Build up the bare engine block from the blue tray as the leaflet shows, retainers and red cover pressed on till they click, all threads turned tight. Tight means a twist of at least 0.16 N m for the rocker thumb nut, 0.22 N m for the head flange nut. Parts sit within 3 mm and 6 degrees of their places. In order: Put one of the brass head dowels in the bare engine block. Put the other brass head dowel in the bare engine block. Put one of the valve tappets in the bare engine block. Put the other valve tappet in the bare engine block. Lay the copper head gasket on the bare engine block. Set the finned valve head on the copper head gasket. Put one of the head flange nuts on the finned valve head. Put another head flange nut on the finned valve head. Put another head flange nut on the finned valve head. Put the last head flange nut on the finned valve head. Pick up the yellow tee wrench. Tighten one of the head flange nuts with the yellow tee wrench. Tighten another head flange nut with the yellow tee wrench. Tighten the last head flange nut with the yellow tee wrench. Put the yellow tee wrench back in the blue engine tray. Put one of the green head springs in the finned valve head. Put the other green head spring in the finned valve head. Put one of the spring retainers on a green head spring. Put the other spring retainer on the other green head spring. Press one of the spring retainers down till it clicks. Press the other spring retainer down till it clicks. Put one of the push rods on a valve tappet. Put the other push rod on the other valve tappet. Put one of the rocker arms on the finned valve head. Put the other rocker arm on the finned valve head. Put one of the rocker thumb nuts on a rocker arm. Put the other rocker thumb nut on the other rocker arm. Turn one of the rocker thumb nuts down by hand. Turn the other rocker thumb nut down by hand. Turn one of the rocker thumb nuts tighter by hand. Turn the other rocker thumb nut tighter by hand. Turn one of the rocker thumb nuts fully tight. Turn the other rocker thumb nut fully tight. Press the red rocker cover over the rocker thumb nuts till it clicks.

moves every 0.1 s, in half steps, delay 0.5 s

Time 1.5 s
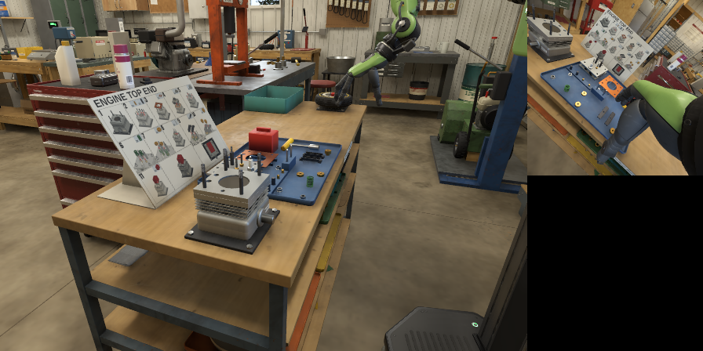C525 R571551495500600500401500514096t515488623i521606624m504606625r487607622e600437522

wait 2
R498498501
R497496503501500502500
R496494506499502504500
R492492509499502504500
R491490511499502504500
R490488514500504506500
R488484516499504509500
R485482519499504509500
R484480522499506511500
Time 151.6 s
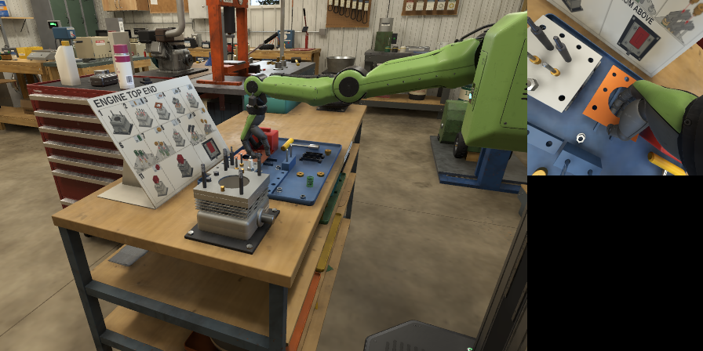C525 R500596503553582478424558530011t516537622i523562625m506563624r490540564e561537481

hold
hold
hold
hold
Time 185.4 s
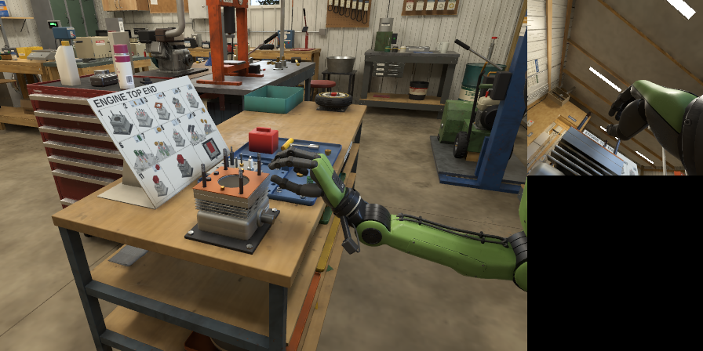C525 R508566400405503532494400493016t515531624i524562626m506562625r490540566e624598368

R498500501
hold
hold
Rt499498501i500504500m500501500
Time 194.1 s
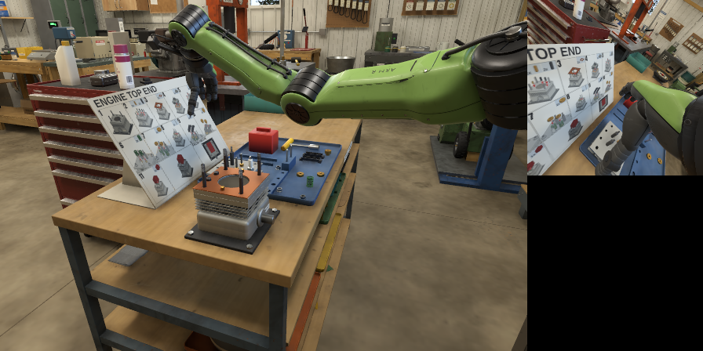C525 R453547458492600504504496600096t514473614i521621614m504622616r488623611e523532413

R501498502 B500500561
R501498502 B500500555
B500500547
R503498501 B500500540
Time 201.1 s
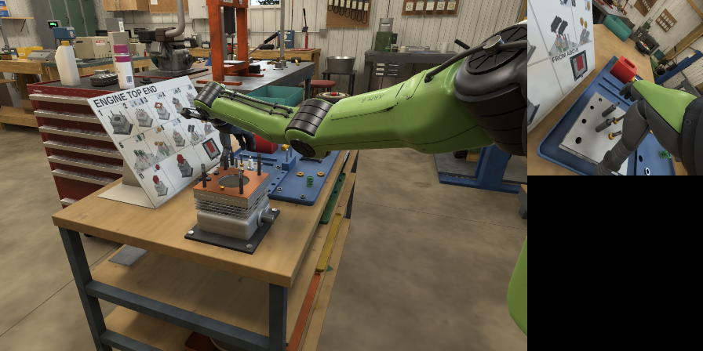C525 R479589471505600502537496593096t514473614i521621614m504622616r488623611e525545399

R500506500500500500500
hold
hold
hold
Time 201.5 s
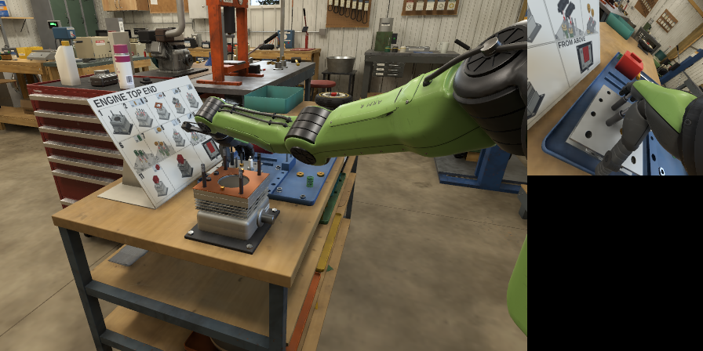C525 R478596471504600503536496593096t514473614i521621614m504622616r488623611e525547398

hold
R500496500
R500484500e498482501
R500466500e498464501
R500450500e498452501
R501446497e501452502
R500448500e501452502
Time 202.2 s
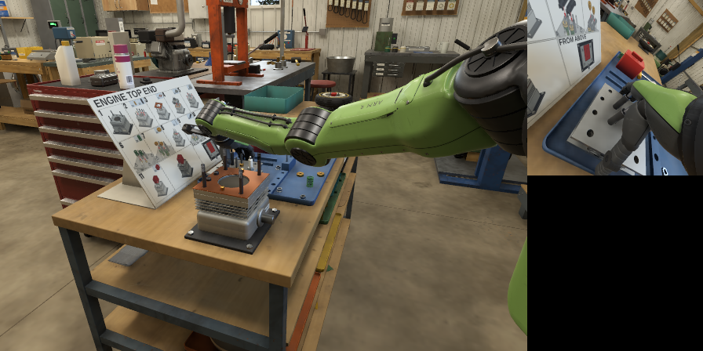C525 R478597471504600503536496593096t514473614i521621614m504622616r488623611e525547397

R500456500e500454500
R500470500e497460499
hold
hold
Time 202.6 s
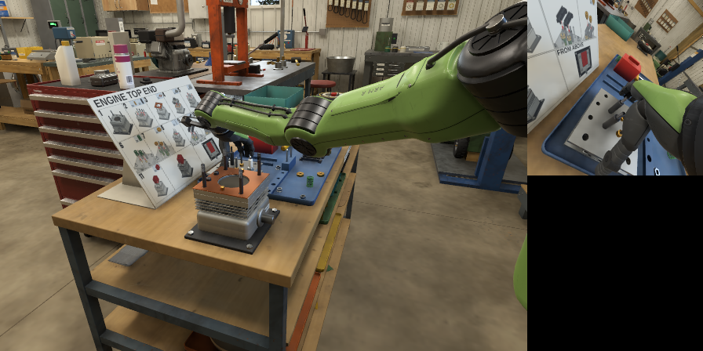C525 R478591471504600503536496593096t514473614i521621614m504622616r488623611e524541397

hold
hold
R500496500500500500500
R499496498 B500500499
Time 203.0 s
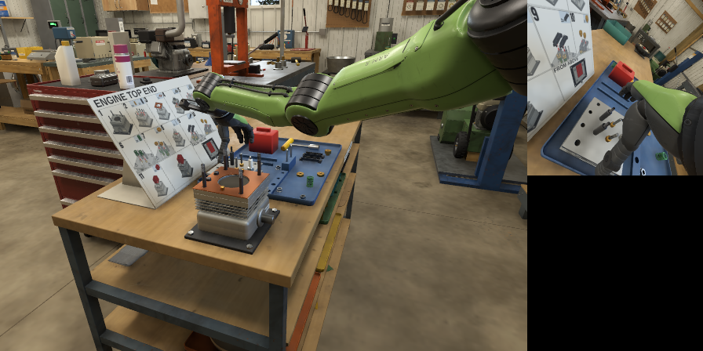C525 R478581471504600503536496593096t514473614i521621614m504622616r488623611e524531397

B500500498
R497500499 B500500496
hold
R499500498
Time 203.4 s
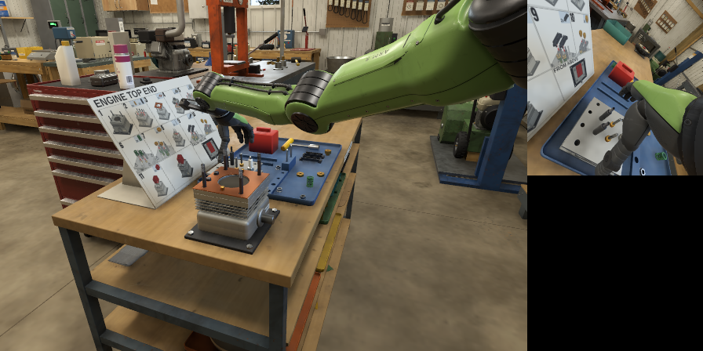C525 R478581471504600503536496593096t514473614i521621614m504622616r488623611e524531397

R497498497500498500500
R494498496
R494500496
hold
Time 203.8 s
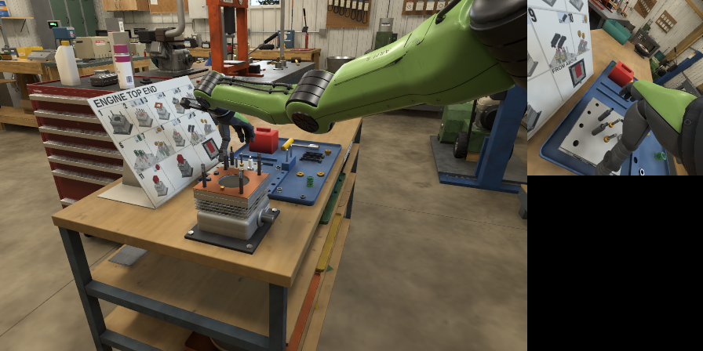C525 R479581471504600503536496593096t514473614i521621614m504622616r488623611e525531397

hold
hold
R500506500503504503500
R500514500506508506500
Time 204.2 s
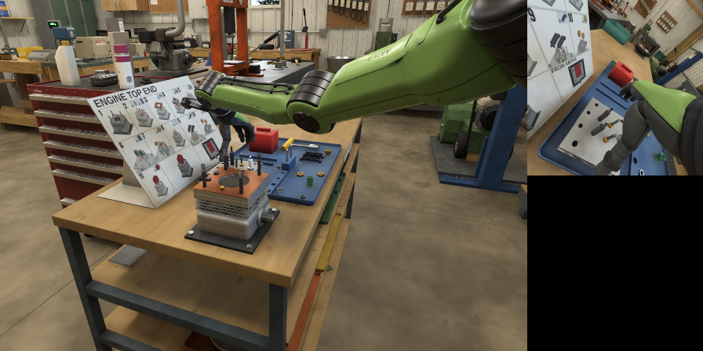C525 R479581471504600503536496593096t514473614i521621614m504622616r488623611e525531398

R500518500509510508500
R500518500509510510500
R500518500507510508500
R502514499507508508500
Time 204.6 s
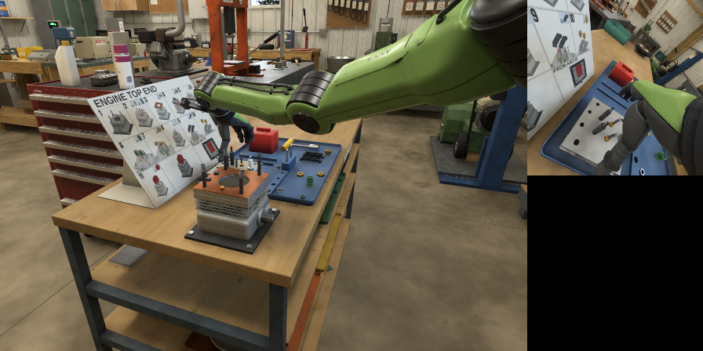C525 R478581471503600503536496593096t514473614i521621614m504622616r488623611e525531397

R502508499
R499502498501502502500
hold
hold
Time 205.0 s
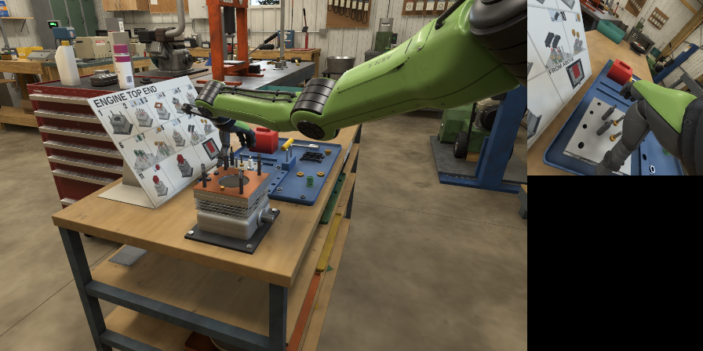C525 R478585471497600509543493590096t514473614i521621614m504622616r488623611e527534397

hold
R500474500499500498500
R498450501499500496500
R495438497499498496500
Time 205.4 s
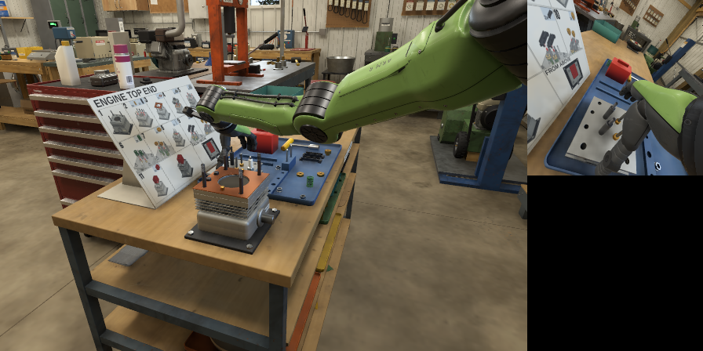C525 R478587471495599511546492588096t514473614i521621614m504622616r488623611e528536397

R486442490497496499500
R468460479499492503500
R452480469499486504500
R444494461498484507500
R444496461499484509500
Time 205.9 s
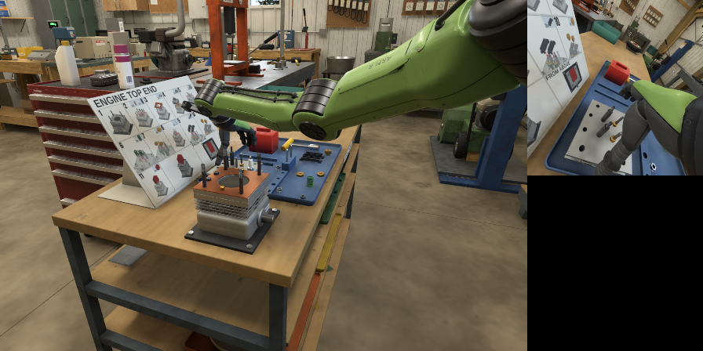C525 R478580471497599511546492589096t514473614i521621614m504622616r488623611e527533398

R449496464501486508500
R458496467500488506500
R475498481499492504500
hold
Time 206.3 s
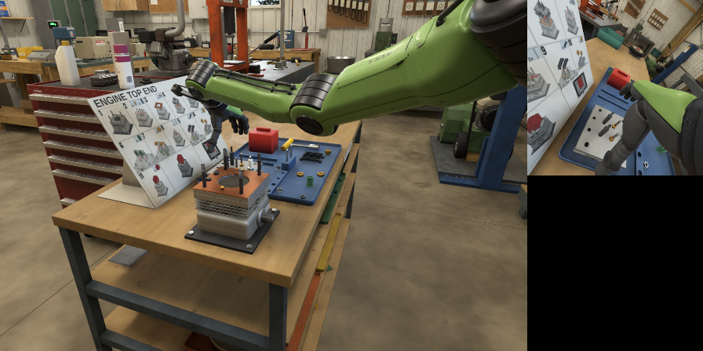C525 R472573467495599510540493591096t514473614i521621614m504622616r488623611e526533397

hold
hold
B500500498
B500500489
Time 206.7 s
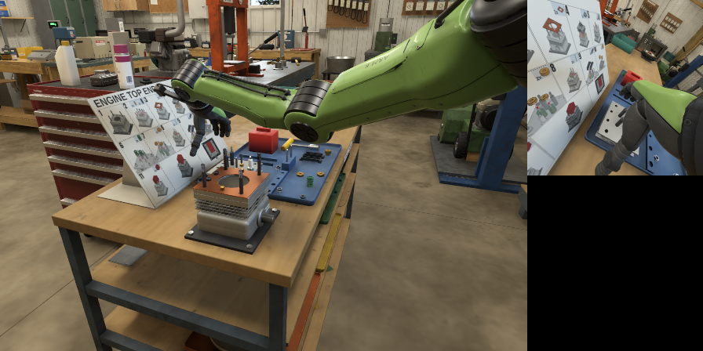C525 R461572459488599508531496595096t514473614i521621614m504622616r488623611e524535394

B500500474
R503500503 B500500462
B500500463
B500500478
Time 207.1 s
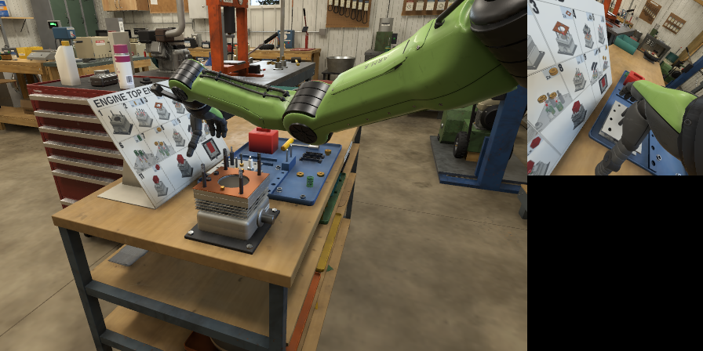C525 R459572458487599508530496595096t514473614i521621614m504622616r488623611e523535394

hold
R496498493
hold
R502500499
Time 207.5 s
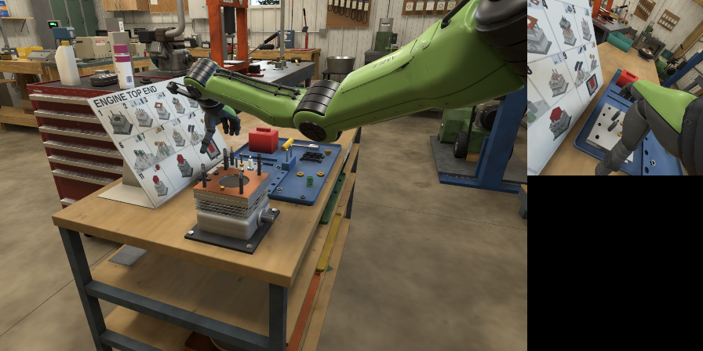C525 R474572468488599509537496593096t514473614i521621614m504622616r488623611e533535399

hold
hold
hold
R500528500
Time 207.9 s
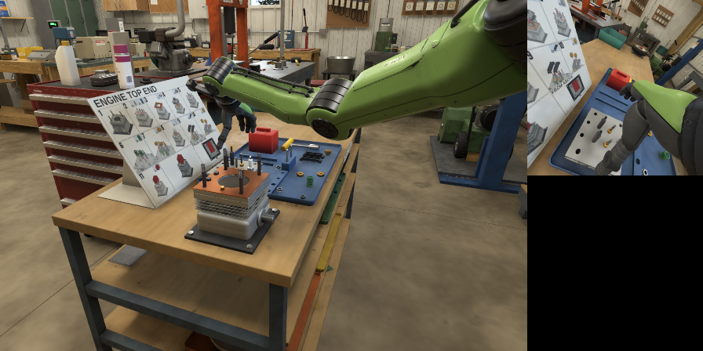C525 R478572471488599509540496592096t514473614i521621614m504622616r488623611e534535400

R502558499
R502572499501498502500
R503562501501498502500
R500536500
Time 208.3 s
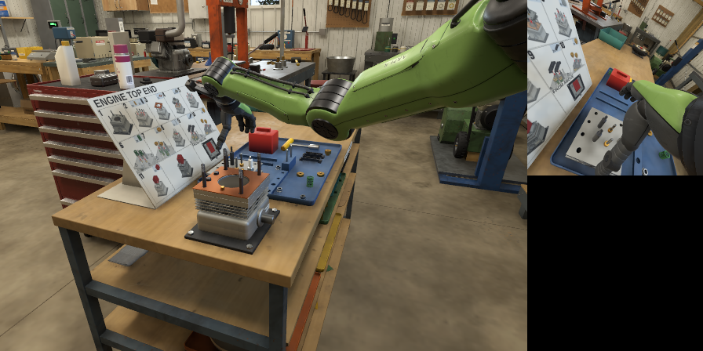C525 R478572470488599509539496592096t514473614i521621614m504622616r488623611e534535400

R500512500
R500500500500500500500
hold
hold
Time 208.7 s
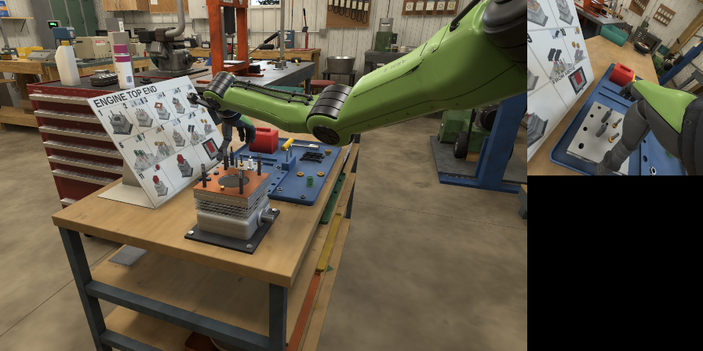C525 R478582470487599509539496592096t514473614i521621614m504622616r488623611e535538398

R502516499500498500500
R503532501
R503540501501496502500
R501538502
R500530500499498503500
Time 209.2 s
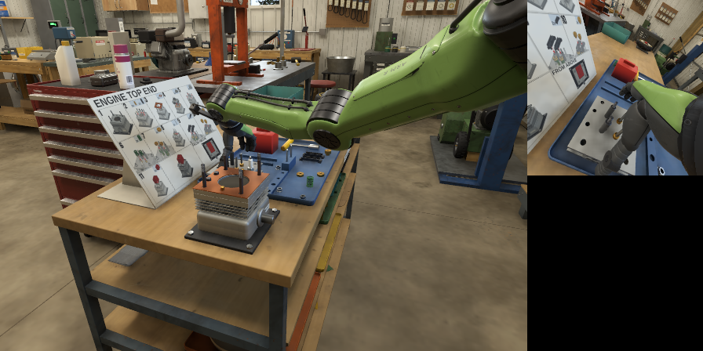C525 R478587471487599509538497592096t514473614i521621614m504622616r488623611e534539398

R499520498
hold
R500502500
hold
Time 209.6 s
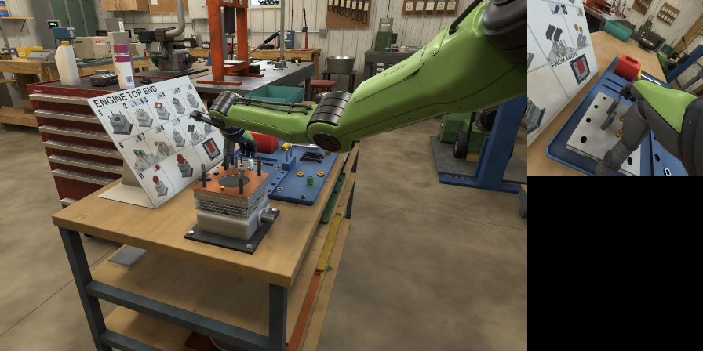C525 R478592471486599508536497593096t514473614i521621614m504622616r488623611e535541397

hold
hold
Rt501506504i500492506m500491506r500492506
Rt501512507i500489508m500487508r500488508
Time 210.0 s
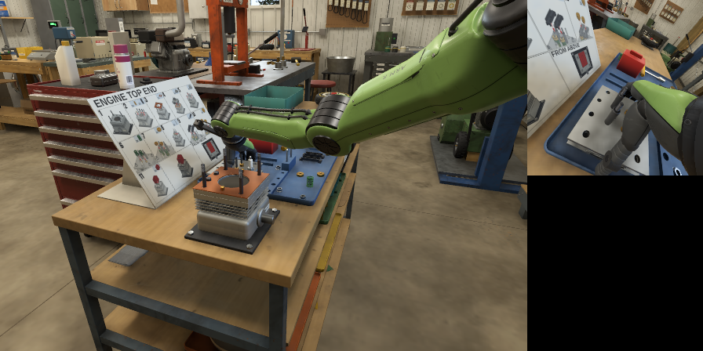C525 R478597471485599508536498593096t514473614i521621614m504622616r488623611e534541396

Rt501507505i500488508m500487508r500488508
Rt501506502i500495501m500500498r500497501
Rt502525508i499485504m500496498r500495502
Rt503545509i499476505m500490499r500494502
Rt503548508i499473506m500486502r500492502
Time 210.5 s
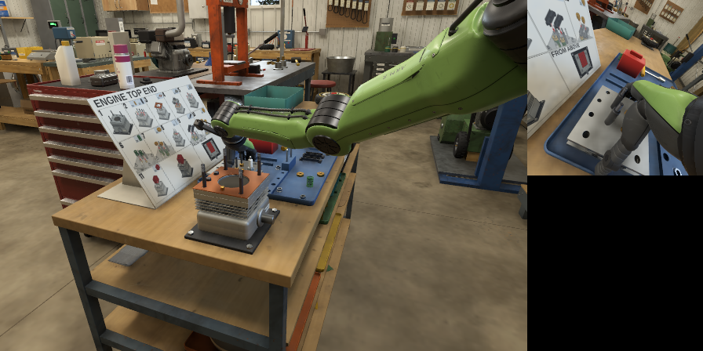C525 R478597471485599508536498593096t514474615i521618617m504617619r488618615e534541396

R499504498500500500500t503549507i499470507m500483504r500491503
Rt502549506
Rm500483503r501492502
Rr501492503
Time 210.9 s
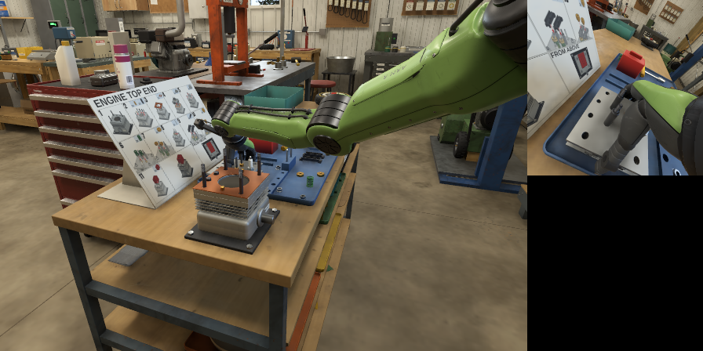C525 R478597471485599508535498593096t515478617i521614619m504613620r488614618e534541396

hold
hold
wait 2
Rt501548505i500469507r501490503
hold
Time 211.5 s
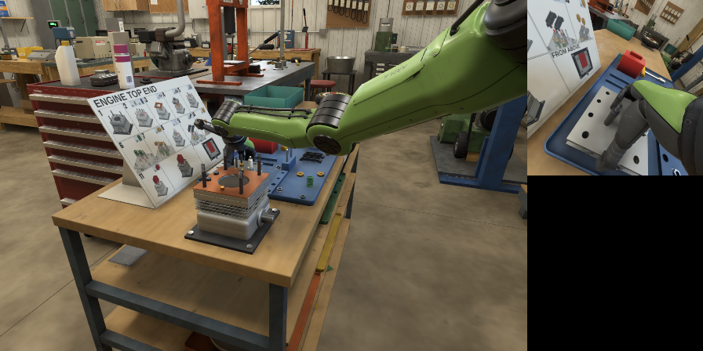C525 R478597471485599508535498594096t515480618i521614619m504613621r487614618e534541396

hold
R500502500
R500498500
R502494499t502546505i500468507m501481503
R502492499502502499500
R502488499
R502486499
R504484499
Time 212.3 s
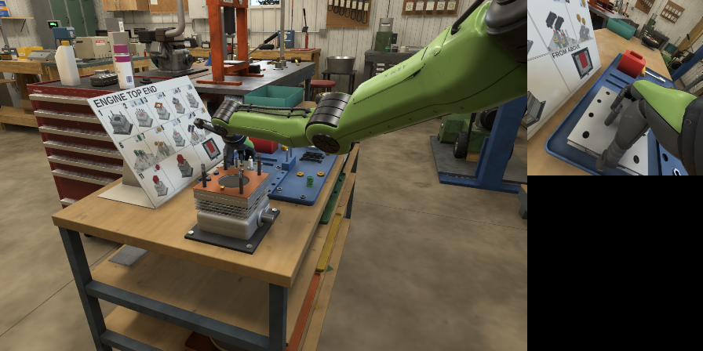C525 R478596471485599507535499594096t514480619i520615619m504614621r487615618e533541396

R504482499t498545505
R504484499
R504488499500500500500
Rt497546504
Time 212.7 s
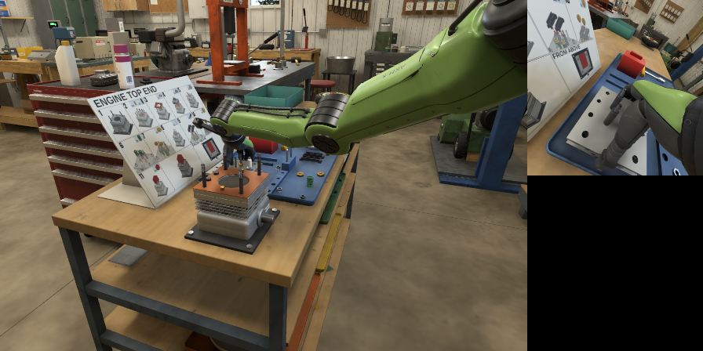C525 R478596471485599507536498593096t516480619i521615619m504614621r487614618e534541396

hold
Rt496546505
R503496497502500499500
hold
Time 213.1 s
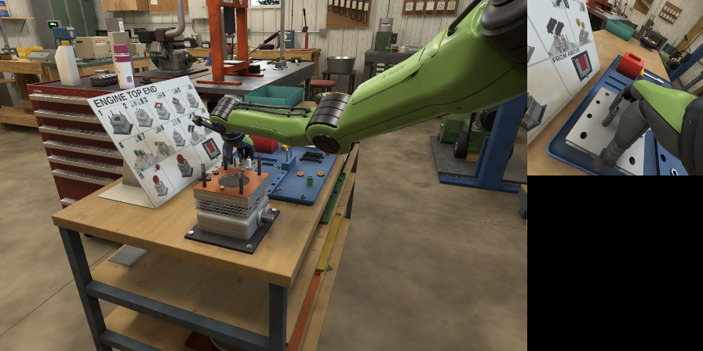C525 R478594471485599508536498593096t516480619i521613619m504613622r488613618e534541396

hold
Rt496545505m501482502
hold
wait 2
Rt495545505r501491503
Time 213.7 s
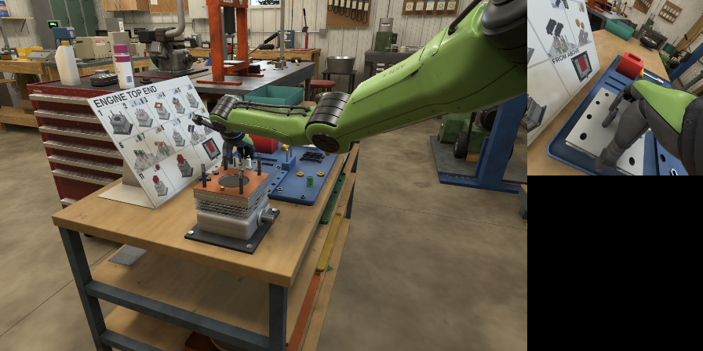C525 R478594471485599508536498593096t515480619i521613620m504612622r488613618e534540396

hold
hold
hold
Rt494544505i500470506m501482502r501490503
hold
hold
hold
hold
hold
hold
Rt493543505
hold
R503496497
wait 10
Rt494542505m501481502
hold
hold
hold
hold
hold
hold
hold
hold
hold
Rt495542505
hold
hold
hold
hold
hold
hold
hold
hold
Rt496541505m501480502r500490503
hold
hold
R506498504
R509498510
R511498513
R511498515
R513500515504498499500
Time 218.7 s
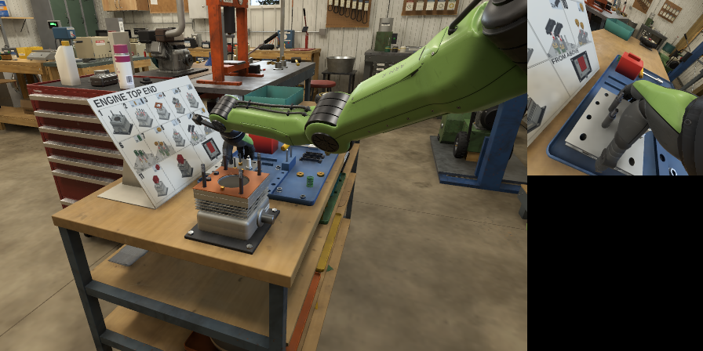C525 R478594471485599508537498593096t515479619i521612620m505612622r488612619e534540396

R512504511
R513504506t498542506i499473505m500483502
hold
hold
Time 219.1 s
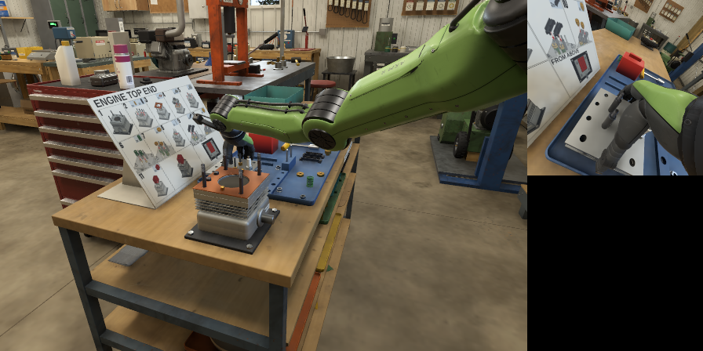C525 R478594472485599507536499593096t514478619i522611620m505611623r488611619e532539397

Rt498521506i500487504m500492502r500496501
Rt500501500i501500500m501500500r500501500
Rt500499499i500502499m500502499r500502499
R513500502t500498499i500503498m500503498r500503498
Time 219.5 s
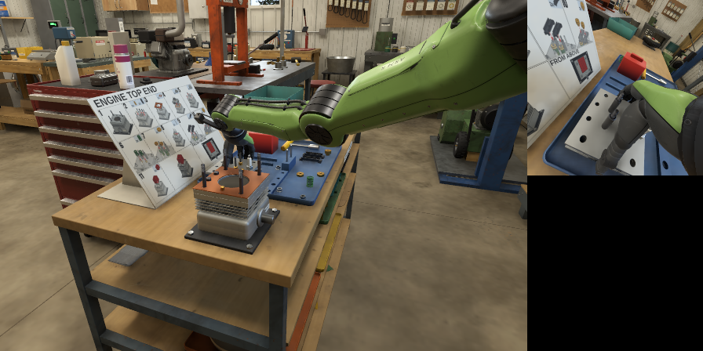C525 R478594474484599506535500594096t513477618i521610621m505610623r488611619e531537397

Rt500498498i500504497m500504497r500504497
Rt499496496i500509494m500508494r500509494
Rt500491489i500515489m500513489r500512491
Rt497490487m499514490
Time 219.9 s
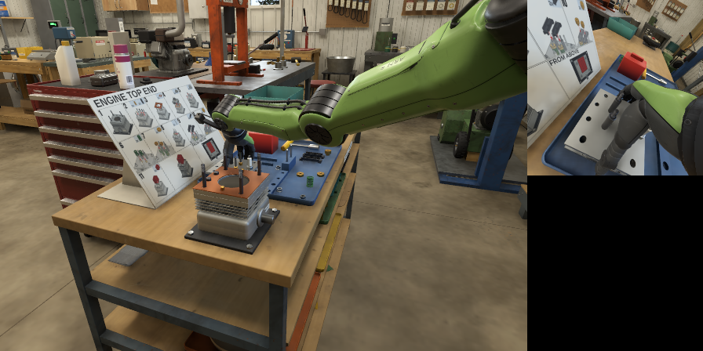C525 R478595474484599506535500594096t514475617i522611621m505611623r488611619e531537397

R500500500500500500500t499494492i499508494m499510493r500509492
Rt500499499r500506495
Rm500502498
hold
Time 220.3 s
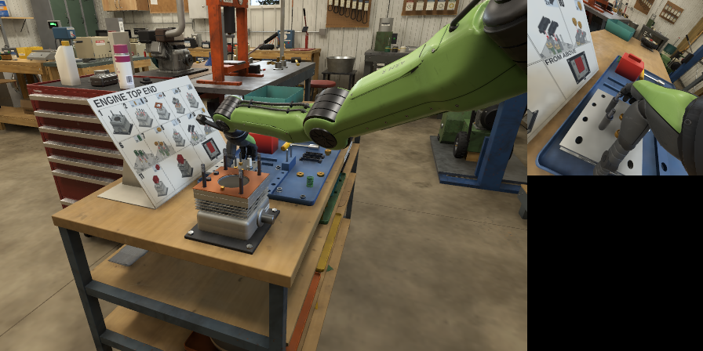C525 R480595474485599508536498593096t515468611i522622613m505620616r488621613e533539397

Rt501500501
hold
R499500496
R499502490502500499500
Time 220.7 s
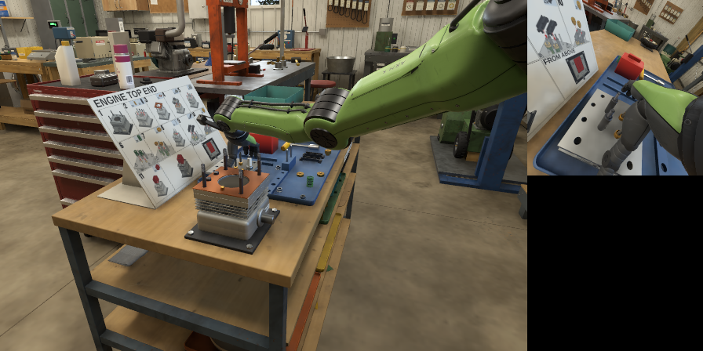C525 R480595474485599508536498593096t514463605i521629608m504630609r488630605e533539397

R499504484
R498506480502502499500
R497506484
R499504492
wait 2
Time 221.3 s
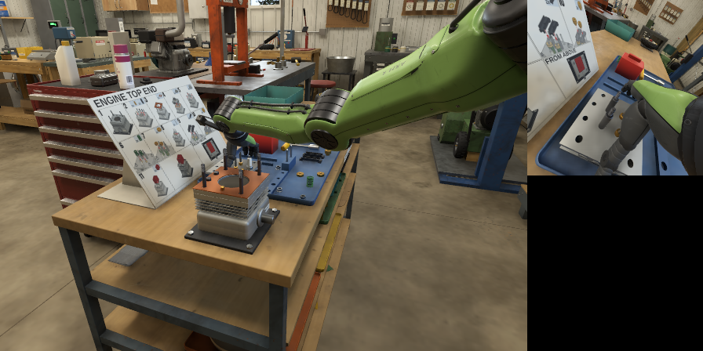C525 R479595474485599508536497593096t515463606i521629607m504631608r488630605e534540397

hold
hold
R496500499498500501500
R494502500498498501500
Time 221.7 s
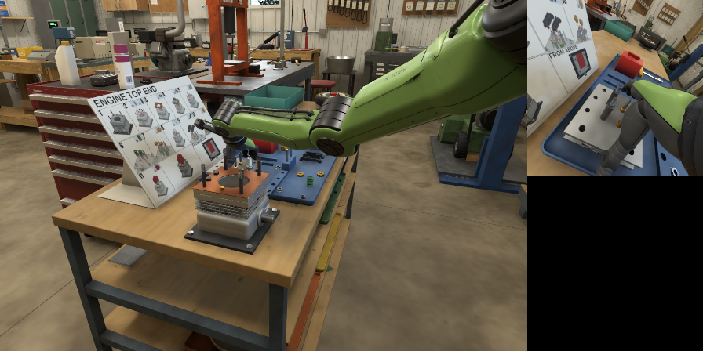C525 R479596471485598509536497593096t515463606i521629607m504631608r488630605e536542396

R492504501498498501500
R494506500498498501500
R496504499
hold
R500498500500500500500
hold
